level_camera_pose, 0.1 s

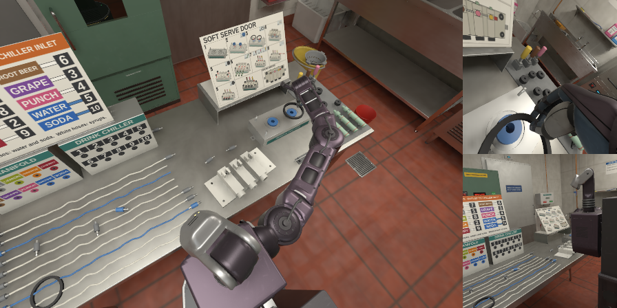R 343 754 730, 0 100 0, 69 0 73, 2, tips 12 32 105, 20 46 105, 5 47 105, -9 36 47, -18 35 42. Base. Camera 1703, 3 86 52, 100 -4 0
R586688433500600500569500573002t500500500i500500500m500500500r500500500l500500500 B500500500

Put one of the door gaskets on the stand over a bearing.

R586688432500600500569500573000t501515495i498494498m499493497 B503496500
